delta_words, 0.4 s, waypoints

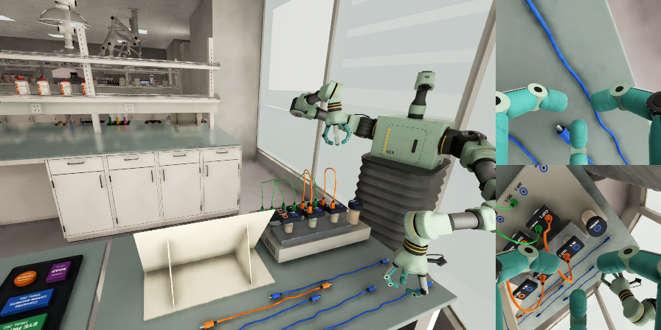R 414 258 1059, 17 97 -20, 61 -26 -75, 40, tips 0 -28 133, 24 14 133, -24 14 133. L 522 615 608, 0 100 0, 41 0 -91, 26, tips 0 21 133, 18 -10 133, -18 -10 133. Base. Camera 658, 1 33 94, 100 -4 0

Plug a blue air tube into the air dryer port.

R right 0 close 1i500500500m500500500 L left 1 down 46 tipaway 0 open 1t500500500i500500500m500500501 B500500500
